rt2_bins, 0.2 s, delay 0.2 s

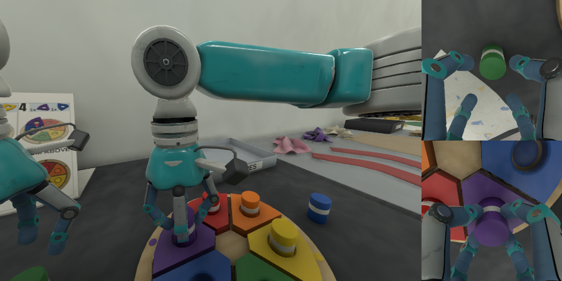R 353 24 63, -2 -2 -100, -11 99 -2, 30, tips 0 -21 122, 22 0 123, 0 22 122, -22 0 122. L 289 193 85, -1 1 -100, 46 -89 -1, 54, tips 0 34 123, 34 0 123, 0 -34 123, -34 0 123. Base. Camera 170 -6 242, 96 -6 -27, -7 -100 0

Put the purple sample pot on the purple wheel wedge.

0 128 128 124 128 128 128 226 128 128 128 128 128 128 128 128 128 128 128 128 128 128 128 128 128 128 145 128 128 128 128 128 128 128 128 128 128 128 128 128 128 128
